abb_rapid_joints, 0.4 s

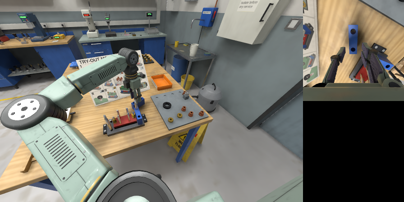R joints -42 104 79 100 74 97 5, 712 -87 86, 0 -1 -100, -91 -41 0, 46. Torso joints 619. Base. Camera 235 -27 494, 69 -24 -68, -33 -94 0
MoveAbsJ [-42.2,104.4,79.2,100.2,73.7,97.3,5.5], vmax, fine, tool0;
g_MoveTo 45.7;
Set_torso [618.9];
Set_base [0.0,0.0,0.0];

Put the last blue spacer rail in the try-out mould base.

MoveAbsJ [-42.4,103.7,79.9,100.7,74.6,96.5,5.4], vmax, fine, tool0;
